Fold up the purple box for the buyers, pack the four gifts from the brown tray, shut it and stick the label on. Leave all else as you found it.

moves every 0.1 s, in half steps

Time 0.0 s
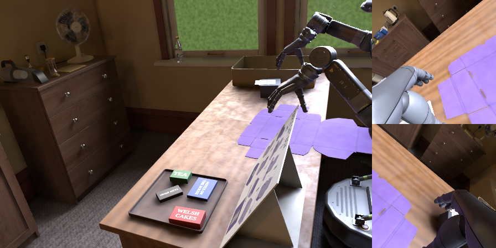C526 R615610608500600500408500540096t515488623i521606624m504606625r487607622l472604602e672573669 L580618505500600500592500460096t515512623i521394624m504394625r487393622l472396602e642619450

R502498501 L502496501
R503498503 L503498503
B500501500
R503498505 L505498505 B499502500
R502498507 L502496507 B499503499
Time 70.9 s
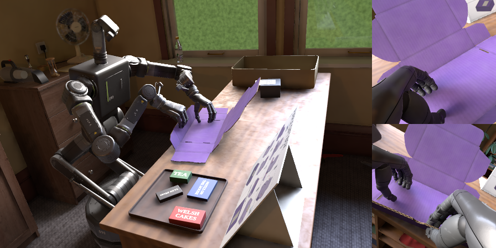C526 R478651571519596520594488467000t514534623i520545623m504548624r488549622l472549610e400647517 L504661591495593464412512546041t516479623i521424625m504422625r488421622l473420609e480629699

R508502502501504504500 L514448518496504499500t498505501i500498500m500499500
R507500504501508502500 L528422541493510502500t498517503m500496501
R509500507502512501500 L546420558495514505500t498522504m500495501
R511500507500512500500 L560432562495514505500
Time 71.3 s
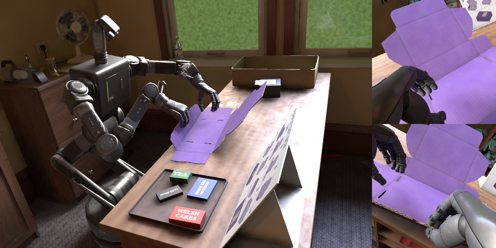C526 R480651571519596520592490463000t514533623i520545623m504548624r488549622l472549610e402647519 L509649598491592462414512550044t515482624i521423625m504422625r488422622l473420609e480623706

R509502505500512500500 L570442561494514507500t500502500
R508502502500510500500 L573454557494512507500
R504504499501506502500 L578478548496508505500
R503506497503500505500 L586502540499504502500
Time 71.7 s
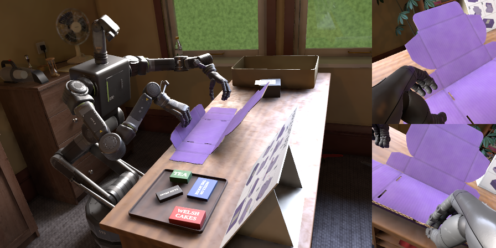C526 R482652572520596519590490457000t514534623i520545623m504548624r488549622l472549610e405647521 L527641611483590460418510557047t515484624i521422625m504423625r488422622l473420609e478617712

R502506494i498483491m501493496 L590524533
R504506495504500507500 L593534530e511506474
R510506492506500514500 L596538528
R518508488510500524500 L589532524
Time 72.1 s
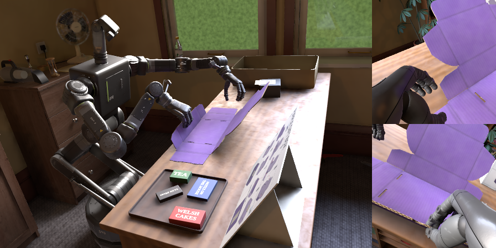C526 R484652571514597522591497458000t515534623i521544623m505547623r488548621l472549610e406647522 L546647617483590460419510557047t515484624i521422625m504422625r488422622l473420609e480618707

R525514486514500531500e528480510 L556524515
R527518485517502536500e532478513 L521510506
R525526484517502538500t506533484i498485491m499495498r500499500
R525532486517500538500
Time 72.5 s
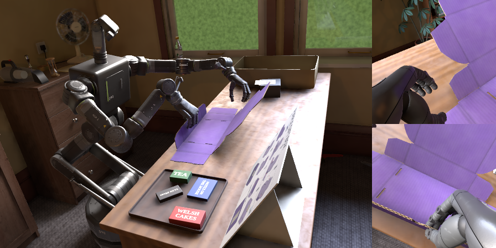C526 R488653569492594533588522459000t515531623i520542622m504545622r488547621l472549610e413641524 L551649618484590460419511557047t515484624i521422625m504422625r488422622l473420609e482620703

R523538485515500535500t505535484i499488493m500496498r500498499
R518542488514500533500
R511546491512500530500
R506548493511500528500
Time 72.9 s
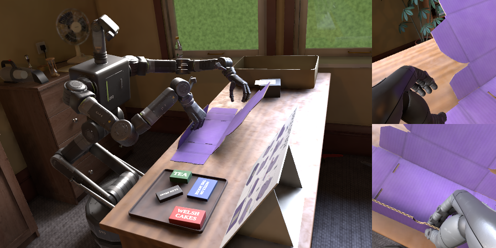C526 R493655568473586543581544463000t515531623i520542622m505544621r488546620l472549610e419637528 L551650618484590460419510557047t515484624i521422625m504422625r488422622l473420609e482620703

R501548496508500523500e509498511
R496538499504500516500e504496501
R487522503494500498500e488502484
R478508506486500482500e472514474
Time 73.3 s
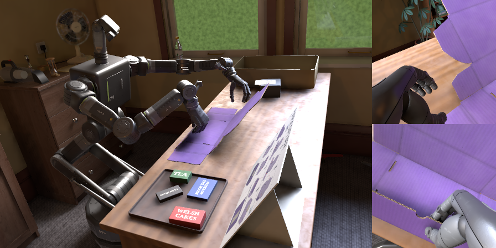C526 R493658567468584544579549463000t516534623i520546624m505546623r488546620l472549610e421634529 L551650618483590460418510557047t515484624i521422625m504422625r488422622l473420609e482620703

R475492510484500469500t503532485i499484491m500495497r501498499e465518470
R472486511484498467500
R470486512484500467500
R468486512483500464500
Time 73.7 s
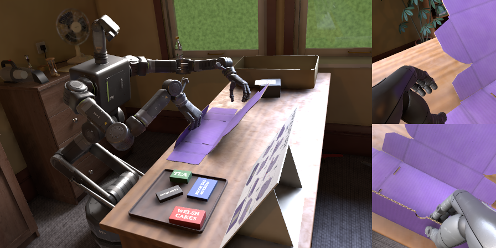C526 R489654569489593534587525459000t516535623i521546624m504547623r488547621l472549610e414637523 L551649618484590460419510557047t515484624i521422625m504422625r488422622l473420609e482620703

R467488514483500464500t503530486i498482490m501493496
R467490514482500466500
R467492514484500467500
R472494511487500472500
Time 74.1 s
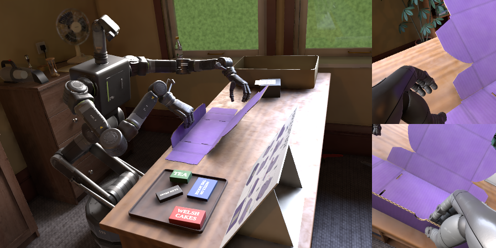C526 R484653571512597523590499457000t516534623i521546624m503546623r488547621l472549610e408641519 L551649618484590460419510557047t515484624i521422625m504422625r488422622l473420609e481620703

R479498507493500481500
hold
hold
hold
hold
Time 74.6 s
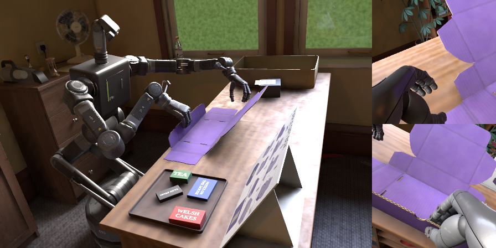C526 R483653572517596521590493457000t516534623i521546624m503546623r488547621l472549610e405643518 L551650618484590460419510557047t515484624i521422625m504422625r488422622l473420609e482620703

R498498499m502492496
R496498501
hold
Rm499494496
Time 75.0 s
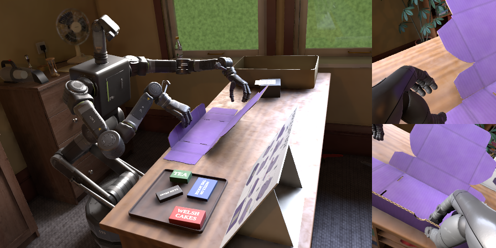C526 R483653572517596521590493457000t516534623i521546624m507546623r488546621l472549610e405643518 L551650618484590460419510557047t515484624i521422625m504422625r488422622l473420609e482620703

hold
hold
R504502495501504504500 L503516482500504500500
R510508492502508507500 L507536467500506500500
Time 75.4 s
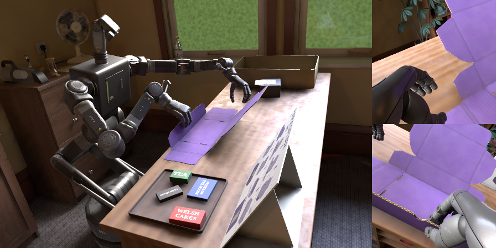C526 R483653572517596521590494457000t516534623i521546624m506546623r488547621l472549610e405643519 L552650618483590460419511558047t515484624i521422625m504422625r488422622l473420609e482620702

R510506492 L504544454500506500500
L499536452
R499504498 L485524448500502500500
L470516450
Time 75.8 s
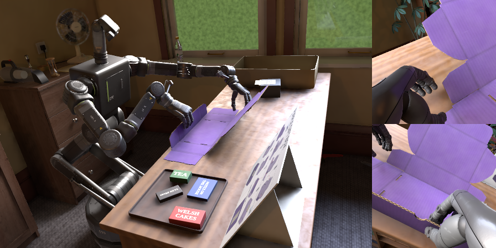C526 R484653571515597521589496455000t516534623i521545624m506546623r488547621l472549610e406643519 L551658608482590461421510560047t515484624i521422625m504422625r488422622l473420609e483624694

L442506478
L417498508e481498568
L419482517
L431472502
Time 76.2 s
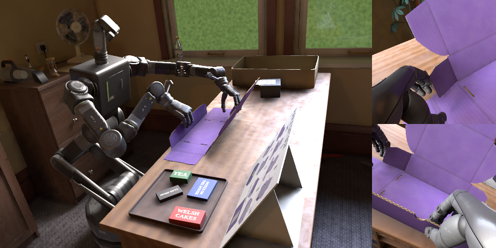C526 R484653571515597521589496455000t516534623i521545624m506546623r488547621l472549610e407643519 L536658607482590460421511560047t515484624i521422625m504422625r488422622l473420609e481624703

L442466484
L447470473i501501500
L451476460500500500500
L457484451500496500500
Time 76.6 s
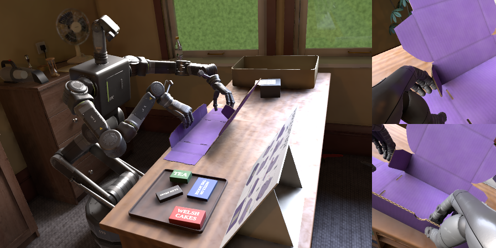C526 R484653571515596521589496454000t516534623i521545624m506546623r488547621l472549610e407643519 L526653601482590460420511560047t515484624i521422625m504422625r488422622l473420609e480622705

L466494443501494498500
L475502439501492498500
L485510440498492499500
L494514445498490499500
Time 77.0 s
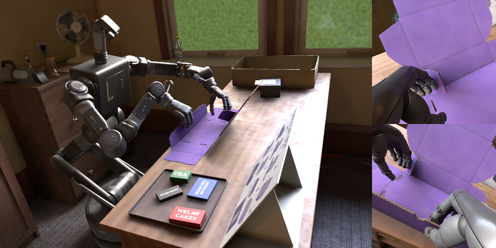C526 R484653571515596521589496455000t516534623i521545624m506546623r488547621l472549610e407643519 L522654589485590459417511555046t515484624i521423625m504422625r488422622l473420609e483624697

L502520455500490500500
L506518464501490498500
Rm499493496 L504514478i500499500
L497506495
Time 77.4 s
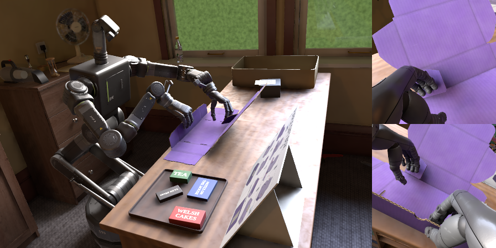C526 R484653571515596521589496455000t516534623i521545624m504546623r488547621l472549610e407643519 L523657582488590458414512550046t515484624i521423625m504423625r488422622l473420609e484627690

L475500532495506495500e488500544
Rm502492495 L455500566492510490500e476498589
L457502590496514493500
L472504594502514501500
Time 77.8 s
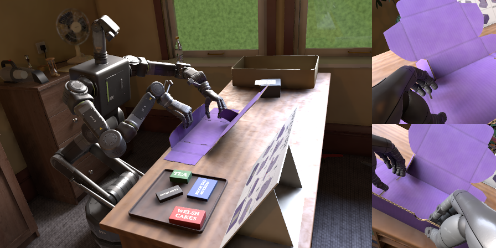C526 R484653571515596521589496455000t516534623i521545624m503546622r488546621l472549610e407643519 L516658596489589457419517556047t515484624i521422625m504422625r488422622l473420609e480626704

L498500597505514505500
L515498597507516506500
L522494599507518498500
L517490596503518490500
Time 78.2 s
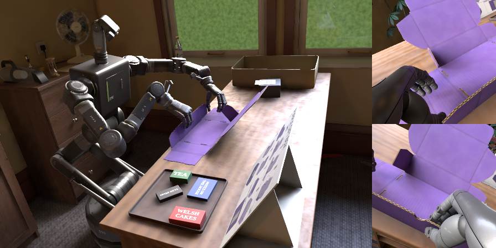C526 R484653571515596521589496455000t516534623i521545624m503546622r488546621l472549610e407643519 L519658616484591462425514565047t515484624i521422625m504422625r488422622l473420609e473621719

L481494576497514489500
L446498547495512488500
L431502494494512490500
Ri498482490m502491494 L445504450494512490500
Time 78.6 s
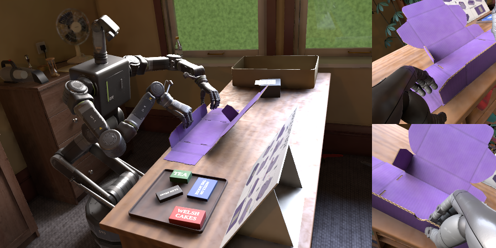C526 R484653571515597521589496455000t516534623i521545624m503546622r488546621l472549610e406643519 L511658624488591460432522570047t515484624i521422625m504422625r488422622l473420609e465618730

L486504436496516491500e529516462
L527502447500522492500
Rt503531486m500493496r500498499 L545496450505536489500
L534494445509548484500
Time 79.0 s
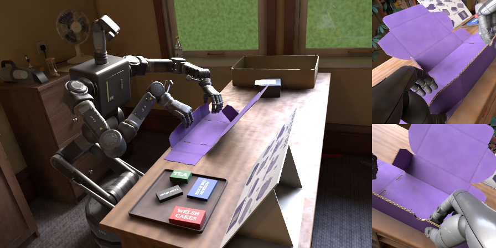C526 R484653571515597521589496454000t516534623i520545624m506546622r488546621l472549610e407643519 L514659611486592463450526583047t515485624i521422625m504422625r488422622l473420609e472621720

L517488436508558477500
Rm498495497 L503488435508562477500
L489490435505560481500
L480490438502556486500t501498500
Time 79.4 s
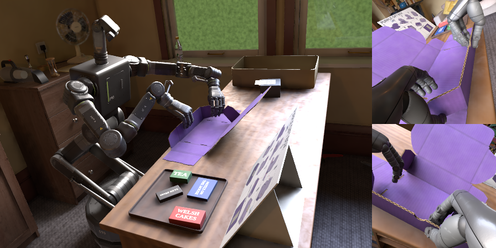C526 R484653571515596521589496454000t516534623i520545624m505546622r488546620l472549610e407643519 L515657598486595473491526596048t514486624i521422625m504422625r488422622l473420609e481625702

Rm500493496 L474492445499548496500t501497500
L470494450499542504500
L466498458501530513500
L464498465504518516500t502497500e508496448
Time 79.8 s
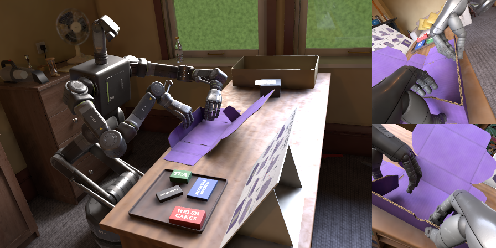C526 R484653571515596521589496454000t516533623i520545624m506546622r488546620l472549610e407643519 L508656589475594478516526595048t514485624i521422625m504422625r488422622l473420609e484626687

L464498473503510518500
L465500478503506518500
L464504486501506519500
L470502490501504519500
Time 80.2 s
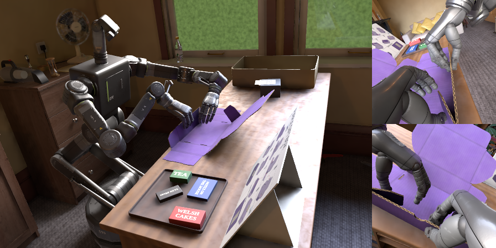C526 R484653571515596521589496454000t516533623i520545624m506546622r488546620l472549610e406643519 L501657585462591481518527595046t515484624i521422625m504422625r488422622l473420609e485627681

L478502496500502515500
L486496498500502508500
L502466501501502498500
L519430505503502490500
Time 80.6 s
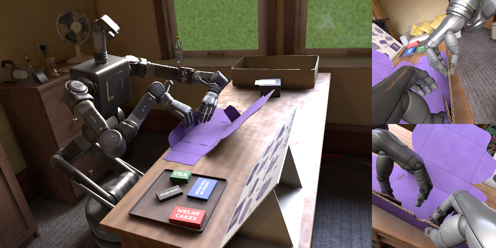C526 R484653571515596521589496454000t516533623i520545623m506546622r488546620l472549610e406643519 L500653585459589482518527594045t515483624i521422625m504422625r488422622l473420609e485627679

L530410512505502481500
L533416522510504472500t501500500e516432500
L542430528512510464500t501501500e514428495
L553446533515514459500t500501500
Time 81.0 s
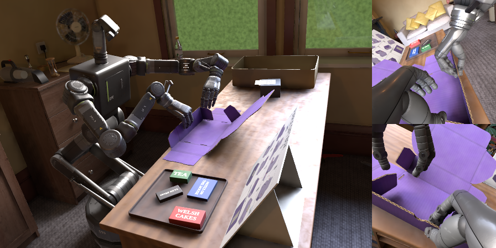C526 R484653571515596521589496454000t516533623i520545624m506546622r488546620l472549610e407643519 L509638590478597490527516595045t516483624i521422625m504422625r488422622l473420609e488615679

L560458537516518457500t499501500
L558462537515516459500t499501500
L537474523509510474500
hold
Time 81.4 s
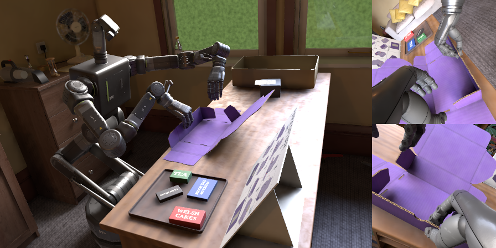C526 R484653571515596521589496454000t516533623i520545623m506546622r488546620l472549610e406643519 L519632596500600500538500593046t515484624i521422625m504422625r488422622l473420609e489605677

hold
hold
L525498499486512490500t500497500i500502500m500503500r500503500l500503500
L551500495470522481500t500492500i500508500m500508500r500508500l500506500
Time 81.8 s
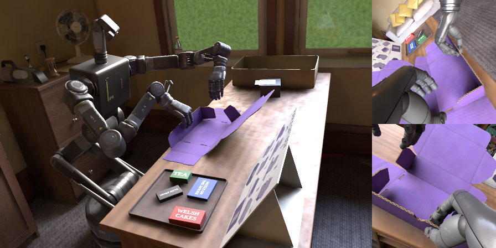C526 R484653571515596521589496454000t516533623i520545624m506546622r488546620l472549610e406643519 L521632596502600497541502591046t515483624i521423625m504423625r488422622l473420609e489605677

L564502495463528477500t500496500i500502500m500501500r500506500
L558508491465526478500t501484497i499508499m500503499r500505500l500505500
L546528484476518483500t500498500i500503500m500504500r500503500l500504500
L531556479488508491500t499497500i500504500m500505500r500504500l500504500
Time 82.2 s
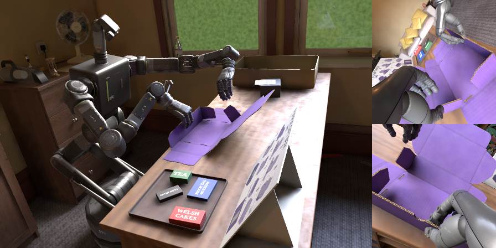C526 R484653571515596521589496454000t516533623i520545623m506546622r488546620l472549610e406643519 L535636592514595472557516581028t516473624i521431625m504429625r488430622l473428609e488609673

L518574474495504496500t499502501i500502500m500504500
L511576476t500492498i500504499e496524468
L505548483t502478493i499511497m500505498
Lt500499500i500500501m500501500
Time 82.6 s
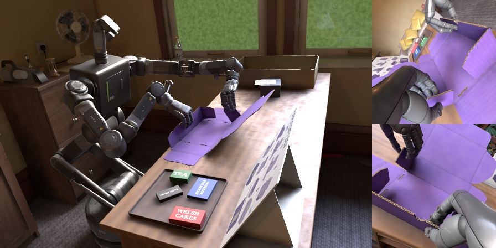C526 R484653571515596521589496454000t516533623i520545623m506546622r488546620l472549610e407643519 L537648588514594470558517580011t516461621i521438623m504434624r488432622l473430609e488614667

L498498499t501493499i500503500m500503500
Lt499514504i501495502m500498501
hold
Lt499510502
